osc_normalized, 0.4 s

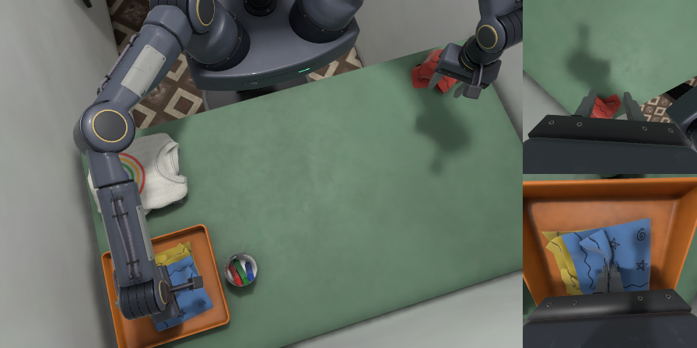R 630 -418 25, 0 0 -100, 100 7 0, 3. L 373 330 172, -1 0 -100, -63 -77 1, 50. Base. Camera 653 -196 984, -24 7 -97, 29 96 0

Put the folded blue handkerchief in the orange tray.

[-0.003, -0.002, -0.012, 0.000, 0.000, 0.000, 0.94, 0.000, 0.000, 0.000, 0.000, 0.000, 0.000, 0.09, 0.000, 0.000, 0.000]
